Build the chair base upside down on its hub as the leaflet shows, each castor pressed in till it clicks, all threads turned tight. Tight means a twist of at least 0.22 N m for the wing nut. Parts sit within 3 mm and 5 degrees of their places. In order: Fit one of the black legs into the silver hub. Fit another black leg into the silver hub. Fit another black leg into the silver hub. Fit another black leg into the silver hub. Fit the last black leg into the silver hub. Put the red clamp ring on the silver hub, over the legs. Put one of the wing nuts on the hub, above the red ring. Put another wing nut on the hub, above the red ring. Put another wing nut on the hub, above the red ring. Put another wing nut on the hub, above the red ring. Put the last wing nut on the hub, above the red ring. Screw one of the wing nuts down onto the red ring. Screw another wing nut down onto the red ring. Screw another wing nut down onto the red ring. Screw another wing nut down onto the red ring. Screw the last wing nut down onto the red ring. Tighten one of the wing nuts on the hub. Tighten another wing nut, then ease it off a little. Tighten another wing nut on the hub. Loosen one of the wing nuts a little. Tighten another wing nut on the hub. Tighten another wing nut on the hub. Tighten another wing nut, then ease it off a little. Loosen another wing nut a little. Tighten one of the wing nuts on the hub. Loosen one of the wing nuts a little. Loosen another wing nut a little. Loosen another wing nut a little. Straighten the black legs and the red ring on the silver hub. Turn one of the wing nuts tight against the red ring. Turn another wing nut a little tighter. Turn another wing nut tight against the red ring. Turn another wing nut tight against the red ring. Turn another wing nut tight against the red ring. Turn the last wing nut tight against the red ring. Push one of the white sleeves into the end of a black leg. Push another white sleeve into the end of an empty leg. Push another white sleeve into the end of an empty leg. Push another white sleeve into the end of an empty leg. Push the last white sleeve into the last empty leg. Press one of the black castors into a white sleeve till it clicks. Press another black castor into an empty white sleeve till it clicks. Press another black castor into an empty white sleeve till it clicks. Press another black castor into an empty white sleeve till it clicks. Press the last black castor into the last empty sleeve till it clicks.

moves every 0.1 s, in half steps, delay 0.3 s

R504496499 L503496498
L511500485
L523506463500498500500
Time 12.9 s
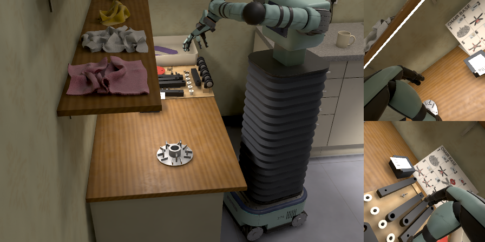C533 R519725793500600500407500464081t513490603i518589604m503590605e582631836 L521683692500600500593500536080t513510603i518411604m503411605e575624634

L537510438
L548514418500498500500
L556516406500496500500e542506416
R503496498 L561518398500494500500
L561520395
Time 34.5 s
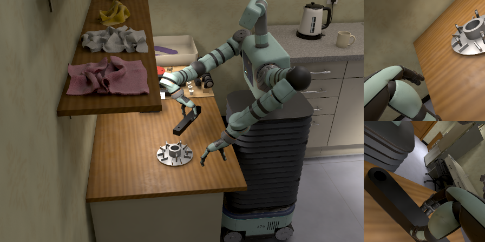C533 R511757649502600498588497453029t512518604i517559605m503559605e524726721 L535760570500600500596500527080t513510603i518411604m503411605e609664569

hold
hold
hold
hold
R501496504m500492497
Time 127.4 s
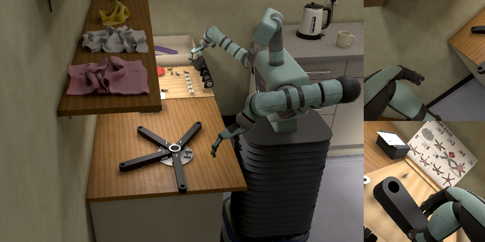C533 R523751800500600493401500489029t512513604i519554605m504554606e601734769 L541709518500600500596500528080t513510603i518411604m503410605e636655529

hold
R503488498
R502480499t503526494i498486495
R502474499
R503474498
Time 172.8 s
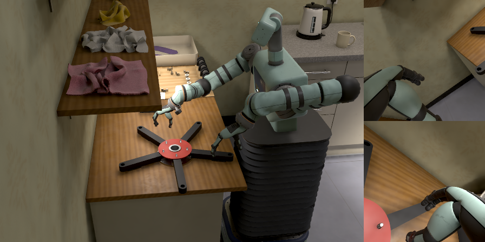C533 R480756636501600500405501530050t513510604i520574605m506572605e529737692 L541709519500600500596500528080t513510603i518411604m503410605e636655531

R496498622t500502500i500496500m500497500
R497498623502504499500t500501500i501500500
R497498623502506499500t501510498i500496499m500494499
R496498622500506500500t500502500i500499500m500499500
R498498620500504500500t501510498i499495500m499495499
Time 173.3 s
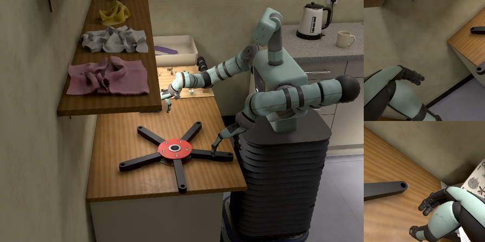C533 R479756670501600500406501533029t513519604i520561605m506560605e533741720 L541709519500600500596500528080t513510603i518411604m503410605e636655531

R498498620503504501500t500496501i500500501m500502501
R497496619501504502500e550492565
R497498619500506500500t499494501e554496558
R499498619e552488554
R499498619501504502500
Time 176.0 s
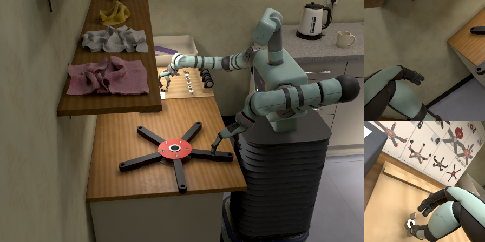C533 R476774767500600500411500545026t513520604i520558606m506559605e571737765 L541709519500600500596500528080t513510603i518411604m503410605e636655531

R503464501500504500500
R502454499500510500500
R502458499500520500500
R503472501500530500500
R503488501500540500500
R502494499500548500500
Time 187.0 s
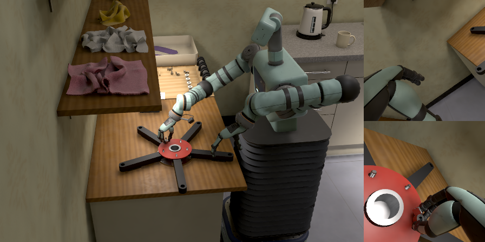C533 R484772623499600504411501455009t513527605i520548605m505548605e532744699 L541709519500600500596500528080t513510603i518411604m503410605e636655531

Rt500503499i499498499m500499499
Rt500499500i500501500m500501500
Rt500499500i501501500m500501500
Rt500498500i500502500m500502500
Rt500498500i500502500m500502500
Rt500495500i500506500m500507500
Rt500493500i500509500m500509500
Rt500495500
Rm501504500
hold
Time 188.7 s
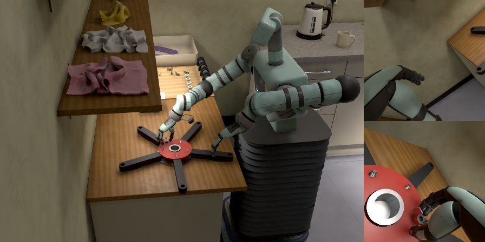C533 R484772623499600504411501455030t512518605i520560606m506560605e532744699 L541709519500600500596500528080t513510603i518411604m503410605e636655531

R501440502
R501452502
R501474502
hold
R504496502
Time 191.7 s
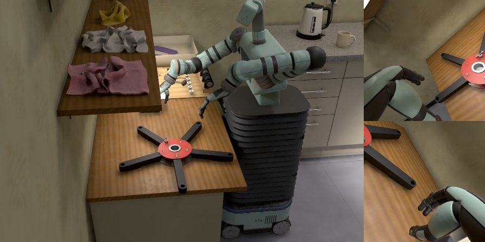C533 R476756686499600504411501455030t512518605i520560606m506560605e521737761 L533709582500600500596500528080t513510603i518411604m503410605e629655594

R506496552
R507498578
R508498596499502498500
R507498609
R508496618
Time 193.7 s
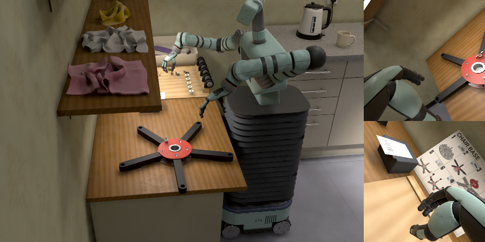C533 R484756788500600500410500457027t512520605i520559605m506559605e566734830 L533709582500600500596500528080t513510603i518411604m503410605e629655594

R509534608e521514498
R507552588
R506566562
R503560532
R502548511
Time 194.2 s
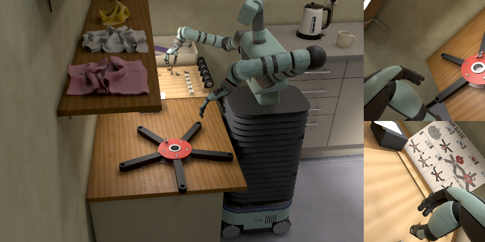C533 R486760820500600500409500458027t512520605i520559605m506559605e577734833 L534709582500600500596500528080t513510603i518411604m503410605e629655594

R503524501
R502506499500502500500
hold
hold
R502496499
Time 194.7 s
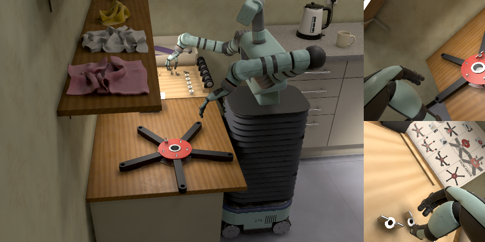C533 R487774829500600500409500459027t512520605i520559605m506559605e578740830 L533709582500600500596500528080t513510603i518411604m503410605e629655594

hold
R502496499
R502496496
hold
R502496499
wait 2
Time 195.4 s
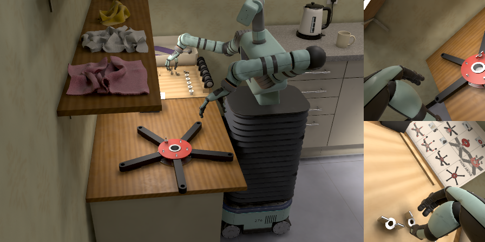C533 R487774829500600500409500459027t512520605i520559605m506559605e578740830 L533709582500600500596500528080t513510603i518411604m503410605e629655594

R501506502500502500500
R499514503500504500500
R498518501501504502500
R498518501501504502500
R500518500
R502516499
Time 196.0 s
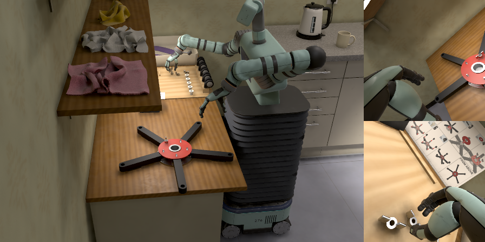C533 R486776829500600500408500461027t512520605i520559605m506559605e578741829 L533709582500600500596500528080t513510603i518411604m503410605e629655594

R503510501
R503506501
R502502499
R502500499
hold
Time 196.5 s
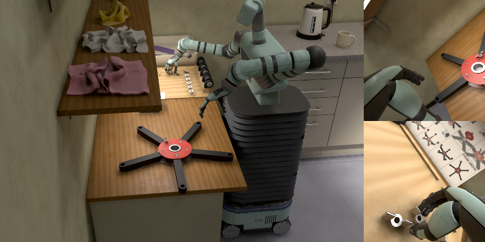C533 R486781829500600500407500462027t512520605i520559605m506559605e578744828 L533709582500600500596500528080t513510603i518411604m503410605e629655594

Rt501504500i500497500m500497500
Rt501506500i500494500m500495500
Rm500494500
Rt501507500i500494500m500494500
Rt500507500i500494500m500494500
Rt500508499i500494500m500494500
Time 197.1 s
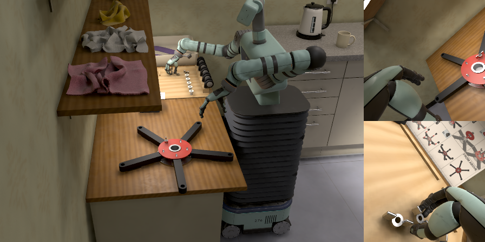C533 R486781829500600500407500462021t512522605i520555606m506556606e578744827 L534709582500600500596500528080t513510603i518411604m503410605e629655594

Rt500509499i500494500m500494500
Rt501506498i499498499m500499499
Rt501511497i499497498m500497498
Rt502515495i498495498m499495497
Rt502517495i499493498m499494497
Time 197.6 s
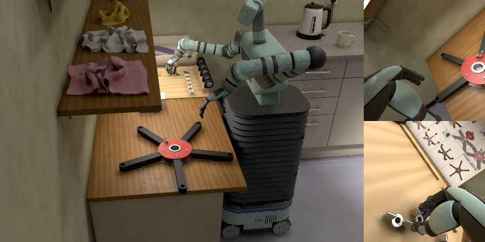C533 R486781829500600500407500462011t512525606i521549606m506549606e578744827 L534709582500600500596500528080t513510603i518411604m503410605e628655594

R501498502
R501494502
R502488499t501514495i498493497m500494497
R502478499
R503456501e498484508
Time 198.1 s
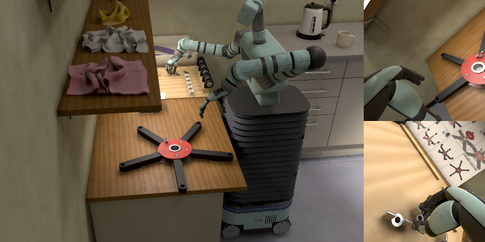C533 R486781829500600500407500462009t513528605i521549606m505549605e578744827 L533709582500600500596500528080t513510603i518411604m503410605e628655594

R503434501e496474515
R502418499
R502414499
R502426499
R502444499
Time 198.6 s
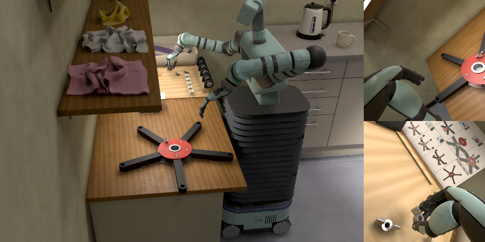C533 R486770829500600500407500462009t512528605i521549605m505549605e578740830 L533709582500600500596500528080t513510603i518411604m503410605e629655594

R502470499
hold
hold
hold
hold
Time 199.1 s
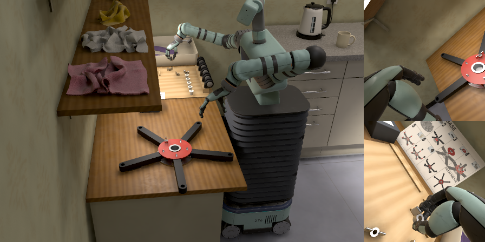C533 R486756829500600500407500462009t512528605i521549605m505549605e577730835 L533709582500600500596500528080t513510603i518411604m503410605e629655594

hold
R503498501
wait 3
B500508500
B500522500
B500536501
B500547501
B499554501
B499555501
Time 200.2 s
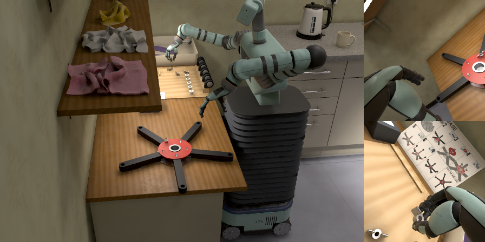C533 R486758826500600499407500462009t512528605i521549605m505549605e577730830 L534708580500600499596500528080t513510603i518411604m503410605e629655589

B500552501
B500544501
B500532501
Rt502514496i498492497 B500517500
hold
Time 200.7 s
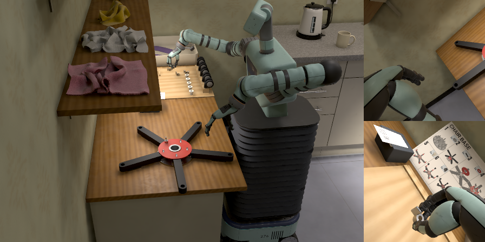C533 R489756795500600501408500462009t512528605i521549605m505549605e580730802 L538709548500600500596500528080t513510603i518411604m503410605e633655561

hold
hold
hold
hold
hold
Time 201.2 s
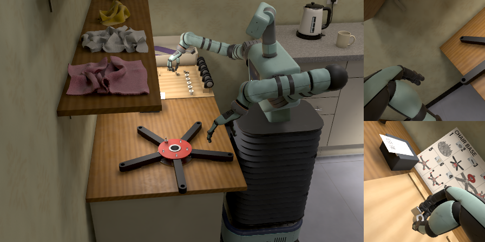C533 R490756787500600500408500462009t512527605i520549605m505549605e581731793 L539709540500600500596500528080t513510603i518411604m503410605e634655553

hold
hold
hold
hold
R505496472
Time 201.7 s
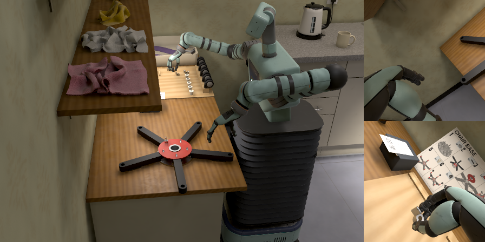C533 R490756787500600500408500462009t512527605i520549605m505549605e581730793 L539709540500600500596500528080t513510603i518411604m503410605e634655553

R508498444
R511500420
R511500403e499510496
R513500392e490512492
R515500383e482510491
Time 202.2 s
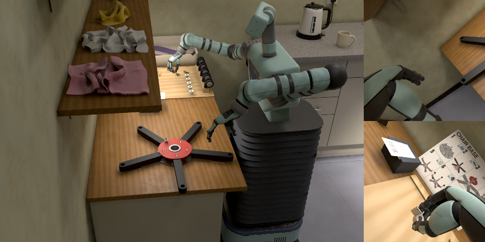C533 R491757781500600500408500462009t512527605i520549605m505549605e582731793 L539709541500600500596500528080t513510603i518411604m503410605e634655553

R515500381e472508490
R515500381e461510486
R512500380e449516479
R513500382e441520470
R515502381e435524462
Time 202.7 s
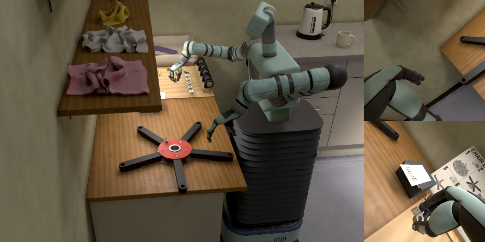C533 R494758751500600501407500462009t512527605i520549605m505549605e578733791 L539709541500600500596500528080t513510603i518411604m503410605e634655553

R515500381e430526451
R513500382e427528439
R513500382497500499500e426530427
R513500382e426530417
R513500382e432526408
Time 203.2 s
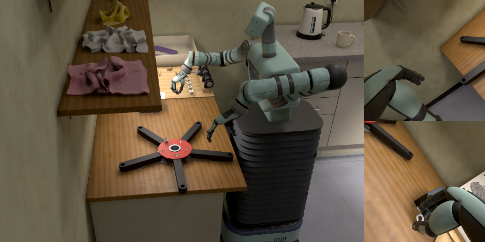C533 R497759717500600501407500462009t512527605i520549605m505549605e561739782 L539709540500600500596500528080t513510603i518411604m503410605e634655553

R513500382e439522401
R515498383e449518397
R517500384e458516393
R515500383
R515500383
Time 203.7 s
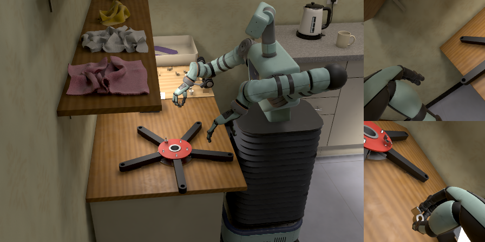C533 R500760684500600500407500462009t512527605i520549605m505549605e542746758 L539709540500600500596500528080t513510603i518411604m503410605e634655553

R515500383
R514500386
R514502386e482472403
R516504385e481458409
R514506389e494462410
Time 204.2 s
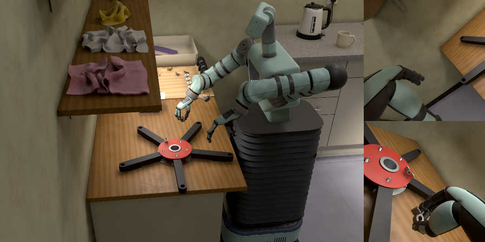C533 R504761650500600501407500462009t512527605i520549605m505549605e532748727 L539709540500600500596500528080t513510603i518411604m503410605e634655553

R511508403e507472418
R509512418e510476433
R506516445e502476457
R503516469e495476479
R500508490e494484495
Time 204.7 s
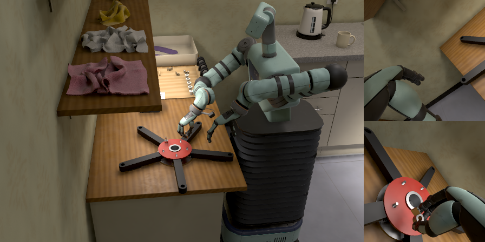C533 R507763619500600501407500462009t512527605i520549605m505549605e530739700 L539709540500600500596500528080t513510603i518411604m503410605e634655553

R500500500
hold
hold
hold
hold
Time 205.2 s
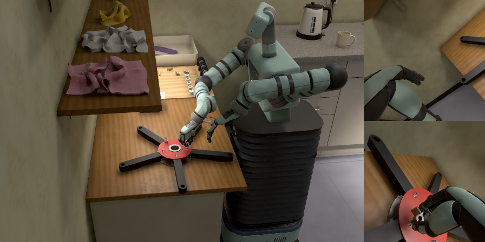C533 R508767610500600500407500462009t512527605i520549605m505549605e530734693 L539709540500600500596500528080t513510603i518411604m503410605e634655553

hold
hold
R502496503
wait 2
R501502502501500497500
R499508503501500494500
R501508504
R502504503
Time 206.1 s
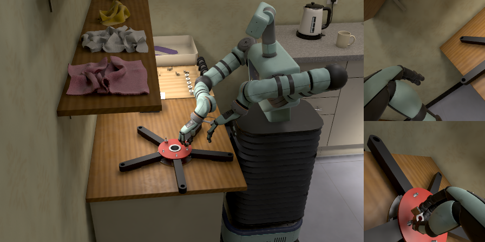C533 R508767610500600500407500462009t512527605i520549605m505549605e530734694 L539709540500600500596500528080t513510603i518411604m503410605e634655553

hold
R501498502
hold
Rt503514496i498491497
R502496503499500498500
R504498502
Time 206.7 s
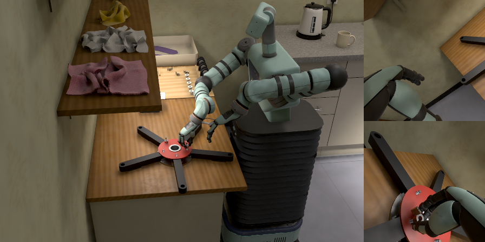C533 R508769610503600500407503462009t512527605i520549605m505549605e530735694 L539709540500600500596500528080t513510603i518411604m503410605e634655553

R503500501
R501502502
R501504502
R502506503
R502506503
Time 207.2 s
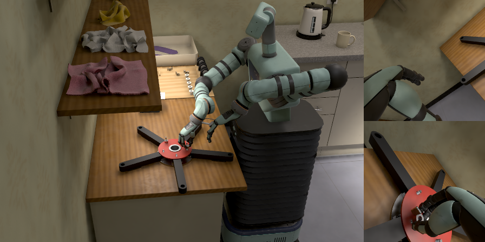C533 R508770610503600500408503462009t513527605i520549605m505548605e531735694 L539709540500600500596500528080t513510603i518411604m503410605e634655553

R502504503501500497500
R504500502
R504500502500500500500
hold
hold
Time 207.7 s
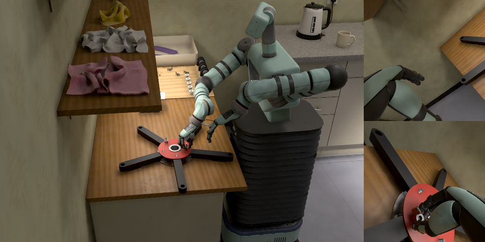C533 R508772610504600500408504462009t513527605i521549606m505549605e531735694 L539709540500600500596500528080t513510603i518411604m503410605e634655553

Rt501507498i499495498m500497499
Rt500501500i500499500m500499500
Rt500499500i500501500m500501500
Rt500498500i500502500m500502500
Rt500498500i500502500m500502500
Rt500497500i500502500m500503500
Rt500493500i499508500m500509500
Ri499508500m500509500
